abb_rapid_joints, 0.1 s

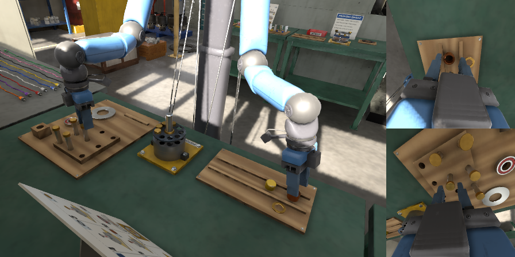R joints -14 28 69 0 -97 28, 587 -93 86, 0 0 -100, -26 -97 0, 34. L joints 43 12 85 -8 -85 33, 412 564 50, 6 25 -97, 97 -25 0, 44. Torso joints 807. Base. Camera 956 550 516, -71 -43 -55, -55 83 5
T_ROB_R: MoveAbsJ [-13.6,27.8,69.2,0.0,-96.9,28.4], vmax, fine, tool0;
T_ROB_R: g_MoveTo 33.8;
T_ROB_L: MoveAbsJ [42.7,12.2,84.8,-7.9,-84.6,32.7], vmax, fine, tool0;
T_ROB_L: g_MoveTo 44.3;
Set_torso [807.4];
Set_base [0.0,0.0,0.0];

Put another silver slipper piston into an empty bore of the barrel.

T_ROB_R: MoveAbsJ [-13.5,27.8,69.1,0.0,-96.9,28.3], vmax, fine, tool0;
T_ROB_R: g_MoveTo 0.0;
T_ROB_L: MoveAbsJ [42.7,12.2,84.7,-8.0,-84.6,32.7], vmax, fine, tool0;
T_ROB_L: g_MoveTo 44.8;
